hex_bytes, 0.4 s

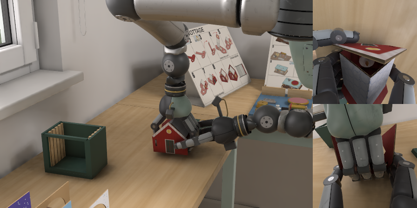R 81 504 1178, -91 34 23, 28 13 95, 98, tips 0 -54 151, 23 62 150, 0 61 150, -23 61 150. L 50 518 1193, 0 100 0, -96 0 29, 76, tips 0 50 145, 23 -44 146, 0 -44 146, -23 -44 146. Base. Camera 550, 0 32 95, 100 1 0

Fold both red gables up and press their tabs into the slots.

8058268047C47EF75D57B8008327DE8007AB7EC8007C07F28007B97F28027F7882800800800849800800800800800800800800800800800800800800800
